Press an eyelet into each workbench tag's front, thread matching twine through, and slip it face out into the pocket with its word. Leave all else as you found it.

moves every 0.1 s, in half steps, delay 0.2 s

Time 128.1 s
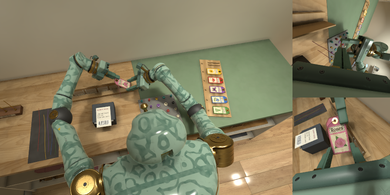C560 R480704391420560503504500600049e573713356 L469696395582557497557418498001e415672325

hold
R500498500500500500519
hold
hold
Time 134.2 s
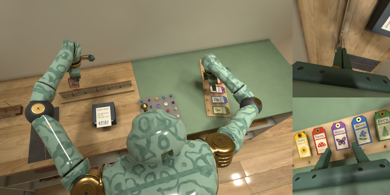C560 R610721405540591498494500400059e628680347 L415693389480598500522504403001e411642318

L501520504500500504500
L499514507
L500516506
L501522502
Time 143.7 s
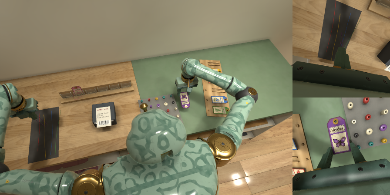C560 R554717384499599490400499498049e619671356 L373698338502600501595498531000e380658267

R396494460489578515500 L564474503502500495500
R396494460486580514500 L577474504501500493500e500488506
R396492460482578514500 L588472506e503484512
R396488460480576514500 L597474506500502496500
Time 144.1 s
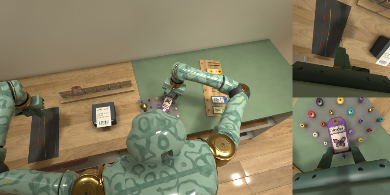C560 R536717376485598488412492546049e613672360 L384693338505600502595495530000e380657267

R398490461478574515500 L604474506502502495500
R404490465480570514500 L606474507501502493500
R423490470483556511500 L608474506501502493500
R446492478488540509500 L608474506500500494500
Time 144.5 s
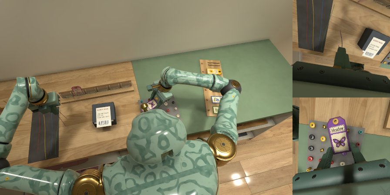C560 R512715368467594487455497589049e602671366 L407687340508600503595491529000e381653272

R472496490494522507500 L608474506501500493500
L611472507
R497498499 L611472507501502493500
L608474506
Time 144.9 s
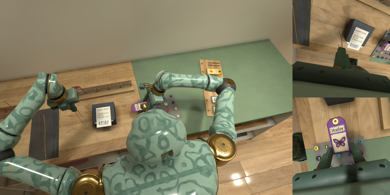C560 R505714365461591489473500596049e598671367 L429682341512599504595488528000e384651283

L608476506501502493500e532480565
L608476506
L606480507500500496500
L600486507500500496500
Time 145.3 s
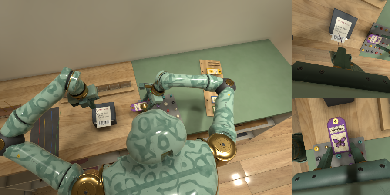C560 R505714365461591489473500596049e598672367 L452677342515599504595485527000e391647296

L590492505
L579496505
L566498504
L553500503
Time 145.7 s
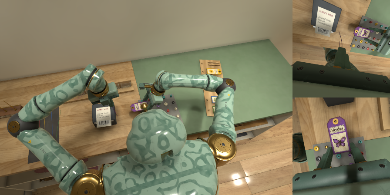C560 R505714365461591489473500596049e598671367 L469675343516599504595483527000e398645307

L538500502
L526500500
L515498500
hold
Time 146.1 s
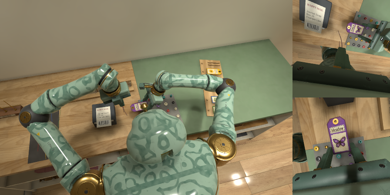C560 R505714365461591489473500596049e598671367 L479675344516599504595483527000e407644315

L502498499
hold
hold
hold
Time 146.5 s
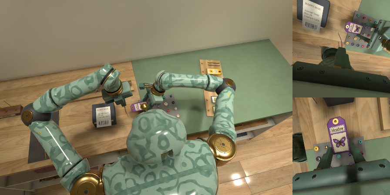C560 R505714365461591489473500596049e598672367 L480675344517598504595483527000e407643316

hold
hold
hold
hold
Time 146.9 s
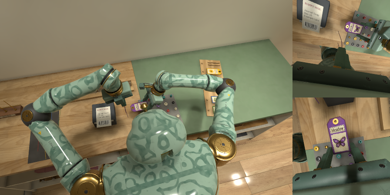C560 R505714365461591489473500596049e598672367 L480675344517598504595483527000e407643316

hold
hold
hold
hold
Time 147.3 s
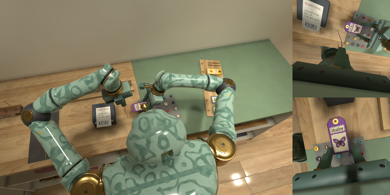C560 R505714365461591489473500596049e598672367 L480675344517598504595483527000e407643316

hold
hold
hold
hold
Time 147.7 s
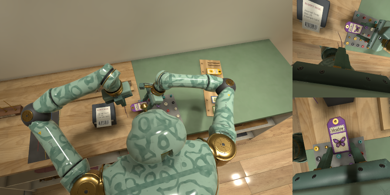C560 R505714365461591489473500596049e598672367 L480675344517598504595483527000e407643316

hold
hold
hold
hold
